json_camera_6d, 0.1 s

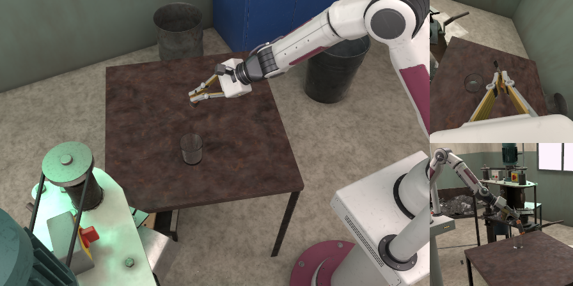R -58 -145 1162, -76 25 60, -28 -96 5, 5. Camera 1107, -1 -59 -81
{"arm": {"position": [-0.058, -0.145, 1.162], "rotation": [-0.584, 0.135, -0.801, -0.284, -0.958, 0.045], "gripper": 0.005}}

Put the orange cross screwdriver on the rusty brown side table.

{"arm": {"position": [-0.049, -0.152, 1.188], "rotation": [-0.429, 0.493, -0.757, -0.480, -0.834, -0.271], "gripper": 0.000}}
